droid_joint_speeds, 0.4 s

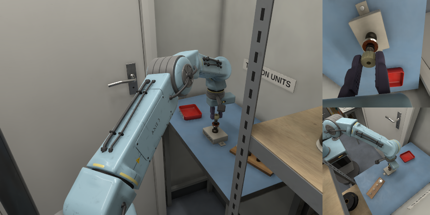R joints -46 63 -14 50 -9 81 -74, 583 450 107, -1 0 -100, -100 9 1, 23. Torso joints 523. Camera 126 -249 609, 28 83 -49, 94 -35 -5

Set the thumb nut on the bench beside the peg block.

[0.19, -0.04, 0.42, 0.04, -0.40, -0.05, -1.83, 1.00, 0.003]
